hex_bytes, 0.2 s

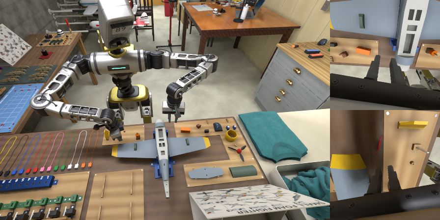R -264 784 524, 6 99 8, -35 -6 93, 15. L 43 673 563, 0 100 0, -100 0 6, 24. Base. Camera 851, 0 72 69, 100 0 0

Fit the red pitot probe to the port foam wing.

87081A80286B852968DC6800800800800800800C92800800800
